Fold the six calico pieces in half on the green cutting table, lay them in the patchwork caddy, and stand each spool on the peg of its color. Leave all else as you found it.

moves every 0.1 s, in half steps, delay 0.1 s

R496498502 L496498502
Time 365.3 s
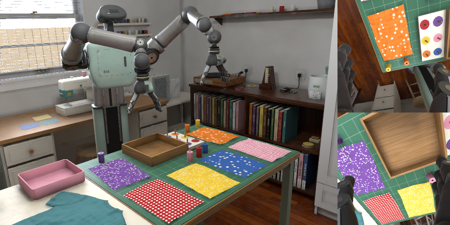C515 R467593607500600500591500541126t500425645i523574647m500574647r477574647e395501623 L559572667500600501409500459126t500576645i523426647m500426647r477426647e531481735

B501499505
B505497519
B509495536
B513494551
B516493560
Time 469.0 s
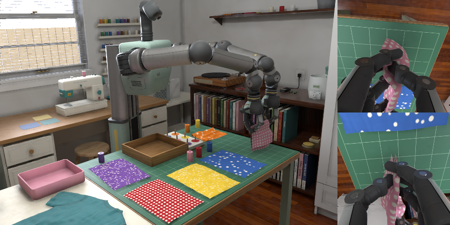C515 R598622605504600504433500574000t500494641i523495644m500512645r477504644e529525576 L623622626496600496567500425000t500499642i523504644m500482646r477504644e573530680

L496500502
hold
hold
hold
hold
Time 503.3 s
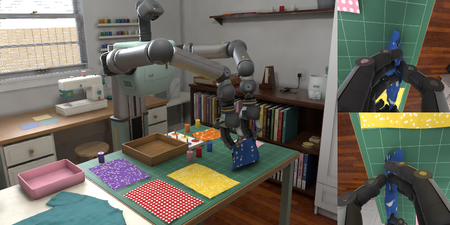C515 R564626562513599494434513574000t500480643i523496644m500498645r477512645e489522549 L589627583505599487567487427000t500513645i523504645m500496648r477504645e588531663

R482520518504500504500 L482520518502502504500
R482520518 L482520518502500504500
R482518518502500502500 L482518518504500502500
R482518518504500504500 L484520518504500502500
R484520518504500504500 L484520516502500504500
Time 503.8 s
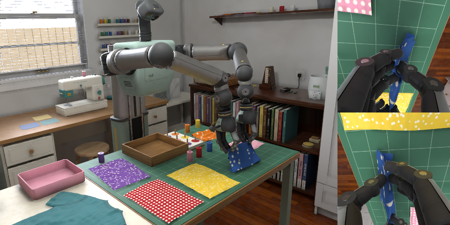C515 R560631566510599496434510574000t500480643i523496644m500498645r477512645e489525549 L584632588503599490567491426000t500513645i523504645m500496648r477504644e589534664

R484522518504498504500 L484522518504500504500
R484520518504498504500 L484520516504500504500e499506494
R484520516504500504500 L484520516504500504500
R484522516504500504500 L484520516505500505500
R484522516504500504500 L484522516505502505500
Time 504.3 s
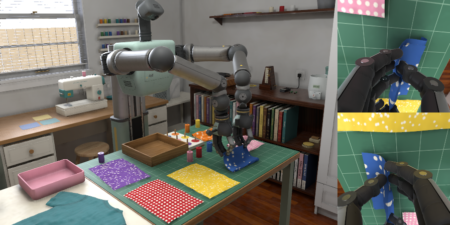C515 R555638571506600501433503574000t500480643i523496644m500498645r477512645e489529548 L580639592498600494567497426000t500513645i523504645m500496648r477504644e589536664

R484520516504500504500 L484520518
R482520518 L482520518502500502500
R482518518502500502500 L484520518
R482516518 L482518518
R482518518 L482518520
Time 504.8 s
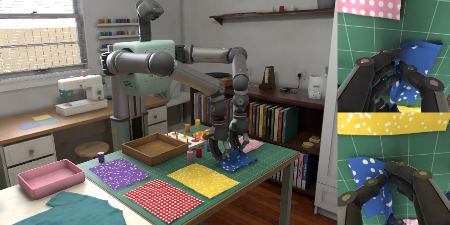C515 R551643576504600504433500574000t500480643i523496644m500498645r477512645e489533548 L576644597496600496567499426000t500513645i523504645m500496648r477504644e589540666

R480518520 L480516520
R480514520 L482514520
R484512518 L484512518
R486512516 L484512516
R488508514e504500504 L488508514
